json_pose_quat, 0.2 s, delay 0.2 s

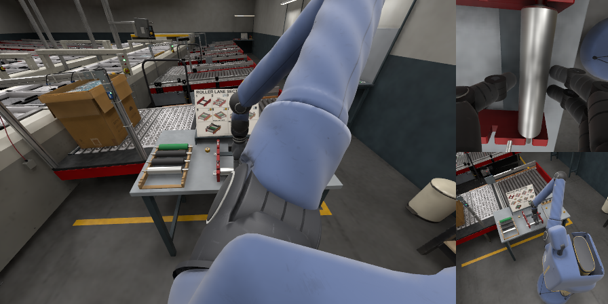R 204 -717 60, 0 1 -100, -33 94 1, 44, tips 0 -34 176, 15 33 178, -15 33 178. Base. Head -74 37. Camera 75 -93 652, 22 -77 -60, -96 -28 0
{"arm": {"position": [0.204, -0.717, 0.060], "rotation": [0.001, -0.167, 0.986, 0.004], "gripper": 0.044, "thumb": [0.000, -0.034, 0.176], "index": [0.015, 0.033, 0.178], "middle": [-0.015, 0.033, 0.178]}, "base": [0.000, 0.000, 0.000], "head": [-1.288, 0.640]}

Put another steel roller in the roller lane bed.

{"arm": {"position": [0.217, -0.713, 0.103], "gripper": 0.047, "thumb": [0.000, -0.036, 0.176], "middle": [-0.015, 0.034, 0.178]}, "head": [-1.287, 0.640]}
